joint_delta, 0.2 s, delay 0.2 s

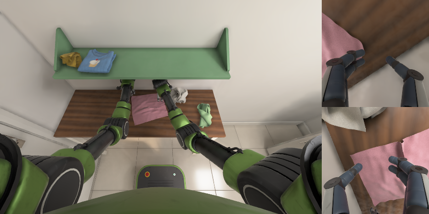R joints -24 30 71 -17 -63 -154, 668 8 857, 0 0 -100, -100 0 0, 59, tips 0 -39 145, 12 38 146, -12 38 146. L joints -2 32 64 -32 -68 -129, 717 256 850, 3 2 -100, 71 71 4, 47, tips 0 33 145, 12 -31 146, -12 -31 147. Torso joints 623. Base. Camera 104 1 1614, 52 0 -85, 0 -100 0

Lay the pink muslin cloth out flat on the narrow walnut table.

R500500500500500500501t500500500i500500500m500500500 L496497514496488497501t500500500i500500500m500500500 B500500500
